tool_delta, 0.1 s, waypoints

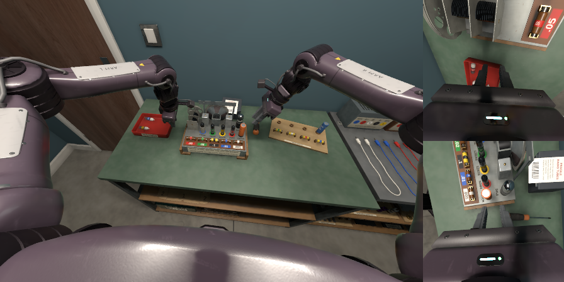R 195 444 456, -40 91 8, 16 -2 99, 28. L -184 492 486, -12 97 23, -7 22 -97, 26. Base. Camera 609, 0 80 60, 100 0 0

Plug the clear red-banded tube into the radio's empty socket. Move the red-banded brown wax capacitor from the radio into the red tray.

R427512491498498502500 L532528485491519500500 B500500500
